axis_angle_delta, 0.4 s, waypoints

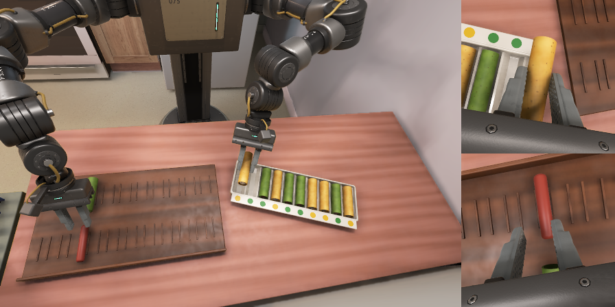R 731 -385 78, 50 0 -87, 0 -100 0, 31. L 663 74 120, 53 -22 -82, -39 -92 0, 27. Base. Camera 932 -93 725, -46 19 -87, 21 97 10

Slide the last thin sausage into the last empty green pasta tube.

right position: 0.4 -0.7 -1.2; rotation: 0.01 0.00 -1.00 3.5
left position: 0.0 0.0 0.0; rotation: 0.36 0.11 -0.93 0.1; gripper: 2.4
base: 0.0 0.0 0.0
